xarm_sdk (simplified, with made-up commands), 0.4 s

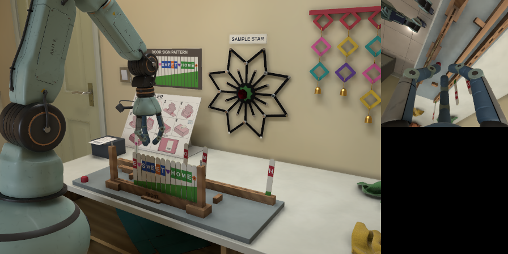R 355 15 203, 1 -4 -100, 99 14 1, 19, tips 0 -18 146, 15 9 147, -15 9 147. Base. Camera -364 -849 522, 71 66 -24, 68 -73 -2
arm.set_servo_cartesian([355.5, 15.2, 202.8, 179.6, 2.3, 98.2])
arm.set_gripper_position(112)
arm.move_thumb(0.0, -17.5, 146.4)
arm.move_index(14.9, 8.8, 146.5)
arm.move_middle(-15.0, 8.5, 146.6)
base.move(0.0, 0.0, 0.0)

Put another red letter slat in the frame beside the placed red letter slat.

arm.set_servo_cartesian([439.0, -44.9, 203.5, 179.8, 2.0, 97.8])
arm.move_thumb(0.0, -18.1, 146.5)
arm.move_index(14.8, 8.9, 146.6)
arm.move_middle(-15.2, 9.0, 146.5)
base.move(-0.1, -0.2, 0.0)
